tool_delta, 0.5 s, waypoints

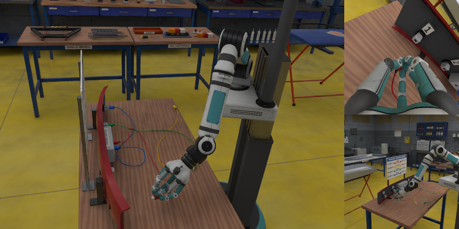R 1 811 823, -67 65 -36, -28 24 93, 8, tips 0 -5 145, 12 0 148, 2 8 147, -11 20 146, -20 -9 146. Base. Camera 910, 3 50 87, 100 -7 0

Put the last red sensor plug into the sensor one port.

R531500546479507518492t500503500i494501497m499493496r500497499l502503499 B500500500
